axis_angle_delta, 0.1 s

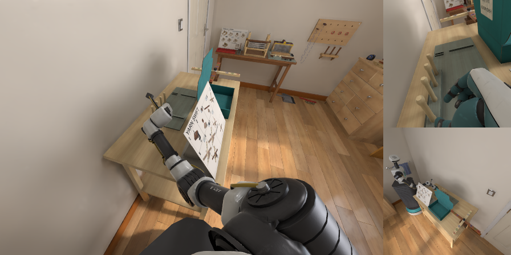R 689 -332 113, 75 17 -63, 22 -98 0, 16, tips 15 25 125, 15 68 125, 6 44 75, -10 40 66, -21 39 60. Base. Head -40 42. Camera 83 -57 622, 53 -47 -70, -64 -77 3

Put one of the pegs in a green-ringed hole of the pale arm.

position: 0.2 -1.0 -2.2; rotation: 0.27 -0.96 0.00 4.3; gripper: 1.5; thumb: 0.0 0.0 -0.1; index: 0.0 0.0 0.0; middle: 0.0 -0.1 0.0; ring: 0.0 0.0 0.0; little: 0.0 0.0 0.0
base: 0.0 0.0 0.0
head: 0.1 0.0
